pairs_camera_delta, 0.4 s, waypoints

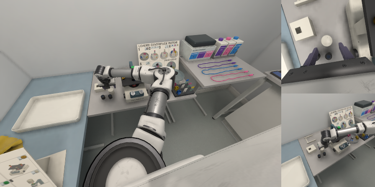R -245 -49 779, -8 33 94, 98 -14 13, 68. Base. Head -17 50. Camera 1451, 0 -64 -77

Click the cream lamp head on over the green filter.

position x=-11 y=+26 z=+66 rotation rx=+0.3 ry=-0.4 rz=-0.6 | head pan=+0.1 tilt=+0.0
